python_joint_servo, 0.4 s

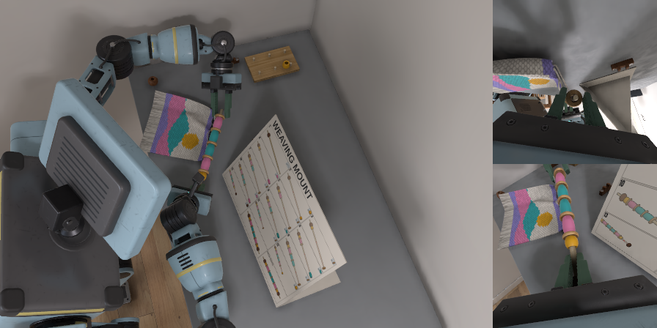R joints 109 6 -86 111 -132 63 43, 424 180 49, 30 64 -71, 91 -42 1, 10. L joints 115 65 -84 67 -41 95 57, 524 399 72, -14 -78 -61, 84 -42 33, 31. Torso joints 307. Base. Camera 407 -418 1440, 11 42 -90, 98 -18 3
right.servo_j([1.909, 0.105, -1.492, 1.937, -2.300, 1.101, 0.754])
right.gripper.move(0.010)
left.servo_j([2.001, 1.133, -1.465, 1.169, -0.718, 1.654, 0.998])
left.gripper.move(0.031)
torso.move(0.307)
base.move(0.000, 0.000, 0.000)

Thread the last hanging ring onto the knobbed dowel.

right.servo_j([1.910, 0.106, -1.490, 1.940, -2.302, 1.102, 0.756])
right.gripper.move(0.000)
left.servo_j([2.044, 1.148, -1.533, 1.209, -0.687, 1.620, 0.999])
left.gripper.move(0.000)
torso.move(0.306)
